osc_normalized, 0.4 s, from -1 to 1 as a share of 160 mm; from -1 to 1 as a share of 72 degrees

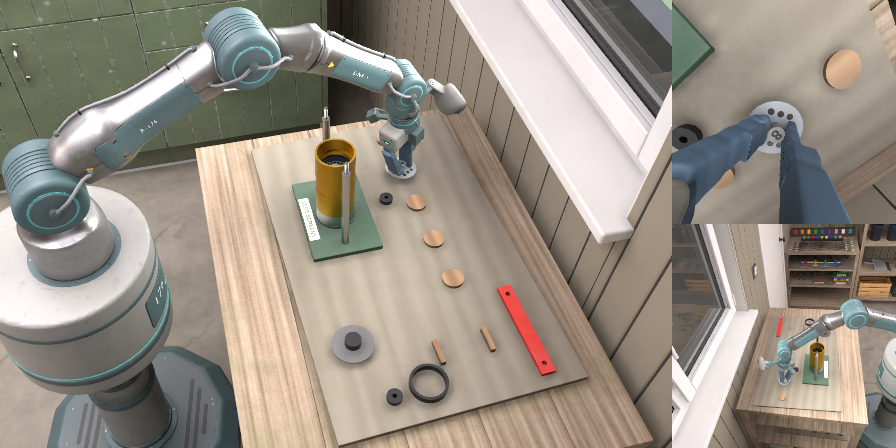R 699 305 34, 9 10 -99, 69 72 13, 19. Base. Camera 492 -837 1182, 3 64 -77, 100 -4 0

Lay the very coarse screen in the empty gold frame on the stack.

[-0.109, -0.092, 0.397, -0.008, 0.004, 0.007, 0.80, 0.000, 0.000, 0.000]
